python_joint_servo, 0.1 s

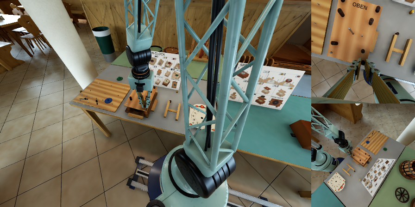R joints -2 17 142 0 21 41, 471 12 123, 0 0 -100, -63 -78 0, 16. Torso joints 36. Base. Head -30 50. Camera 46 172 671, 55 -32 -77, -50 -87 0
arm.servo_j([-0.029, 0.293, 2.481, -0.007, 0.371, 0.711])
arm.gripper.move(0.016)
torso.move(0.036)
base.move(0.000, 0.000, 0.000)
head.move(-0.520, 0.881)

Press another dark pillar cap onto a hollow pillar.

arm.servo_j([-0.031, 0.306, 2.485, -0.009, 0.353, 0.715])
arm.gripper.move(0.008)
